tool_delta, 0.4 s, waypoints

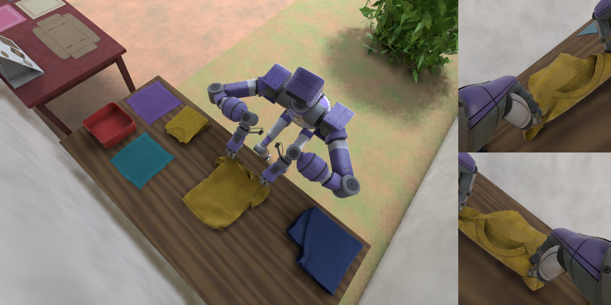R 85 1112 533, -13 98 -18, -57 -22 -79, 0, tips 14 40 124, 22 51 126, 4 48 126, -12 47 121. L 237 1113 395, -16 97 -15, 72 22 66, 0, tips 16 -40 124, 22 -52 126, 7 -49 126, -12 -46 122. Base. Camera 1196, 5 89 44, 100 -6 0

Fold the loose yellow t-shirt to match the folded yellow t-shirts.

R504454535515499507500t505533483i496479490m501490495r500500500 L504546535485499493500t504467483i497520490m498512493 B500500500
